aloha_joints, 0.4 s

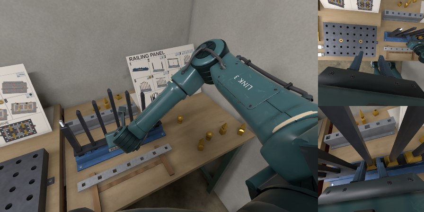R joints 93 17 -130 105 -152 65 120, 522 -69 84, 73 1 -68, 1 -100 0, 30. L joints 147 69 -119 125 -74 85 43, 387 273 375, 33 -6 -94, -17 -99 0, 45. Torso joints 414. Base. Head -27 41. Camera 105 -38 570, 67 -34 -66, -45 -89 0
[2.564, 1.196, -2.082, 2.180, -1.292, 1.485, 0.755, 0.41, 1.624, 0.297, -2.261, 1.840, -2.659, 1.135, 2.093, 0.27, 0.414, 0.000, 0.000, 0.000, -0.463, 0.719]

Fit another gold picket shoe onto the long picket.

[2.564, 1.197, -2.082, 2.181, -1.292, 1.485, 0.755, 0.41, 1.625, 0.297, -2.260, 1.841, -2.658, 1.136, 2.092, 0.39, 0.414, 0.000, 0.000, 0.000, -0.463, 0.719]
